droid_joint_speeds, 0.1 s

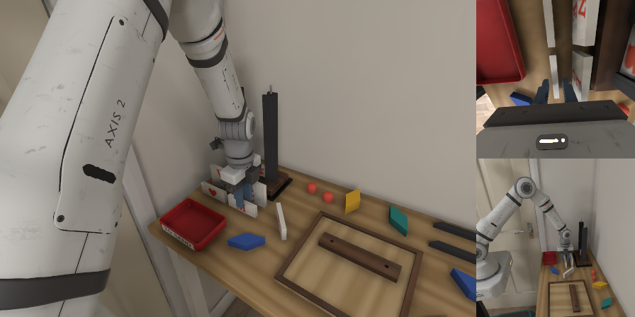R joints -15 43 107 0 29 -69, 559 134 45, 0 0 -100, 100 -10 0, 26. Torso joints 536. Base. Camera 113 -180 526, 68 49 -54, 54 -84 -8

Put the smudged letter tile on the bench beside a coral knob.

[-0.02, -0.30, 0.03, -0.02, 0.12, 0.04, 0.76, -0.001, 0.000, 0.000, 0.00]
